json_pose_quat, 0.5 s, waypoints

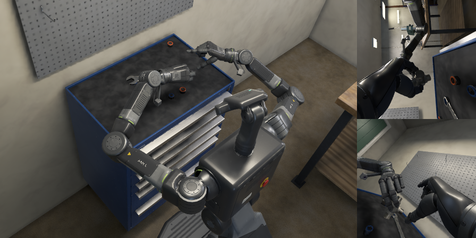R 487 -235 196, 54 67 -51, 31 41 86, 68, tips 15 -9 124, 15 103 125, 6 44 74, -10 40 66, -22 39 59. L 483 -178 140, 43 -72 -54, 74 62 -25, 27, tips 15 -25 124, 24 -67 125, 6 -67 125, -10 -43 56, -22 -42 51. Base. Camera -267 703 1248, 41 -48 -78, -68 -73 10
{"right": {"position": [0.487, -0.235, 0.196], "rotation": [0.170, 0.285, 0.821, 0.464], "gripper": 0.068, "thumb": [0.015, -0.009, 0.124], "index": [0.015, 0.103, 0.125], "middle": [0.006, 0.044, 0.074], "ring": [-0.010, 0.040, 0.066], "little": [-0.022, 0.039, 0.059]}, "left": {"position": [0.483, -0.178, 0.140], "rotation": [0.376, 0.317, 0.819, -0.296], "gripper": 0.027, "thumb": [0.015, -0.025, 0.124], "index": [0.024, -0.067, 0.125], "middle": [0.006, -0.067, 0.125], "ring": [-0.010, -0.043, 0.056], "little": [-0.022, -0.042, 0.051]}, "base": [0.000, 0.000, 0.000]}

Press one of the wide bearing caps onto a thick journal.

{"right": {"position": [0.508, -0.259, 0.205], "rotation": [0.287, 0.289, 0.822, 0.398], "gripper": 0.067, "little": [-0.021, 0.039, 0.059]}, "left": {"position": [0.494, -0.199, 0.076], "rotation": [0.446, 0.289, 0.831, -0.164], "gripper": 0.012, "thumb": [0.016, -0.045, 0.119], "index": [0.023, -0.057, 0.123], "middle": [0.006, -0.060, 0.123], "little": [-0.021, -0.041, 0.052]}}
